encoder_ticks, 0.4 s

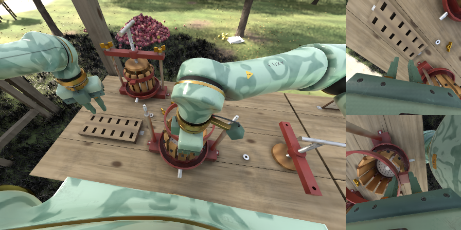R joints 101 13 -89 127 -118 108 -11, 276 -10 1037, -3 -1 -100, -100 0 3, 29. L joints 110 76 -103 127 126 -106 115, 372 332 1023, 1 0 -100, 50 -86 1, 26. Torso joints 343. Base. Head 9 54. Camera 136 12 1370, 58 9 -81, 15 -99 0
3197,2196,1038,3492,702,3280,1927,29,3300,2907,874,3490,3479,842,3352,26,343,0,0,2048,2147,2662

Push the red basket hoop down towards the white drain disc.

3178,2170,1019,3503,672,3269,1962,0,3302,2909,875,3491,3481,840,3353,26,342,0,0,2048,2145,2662
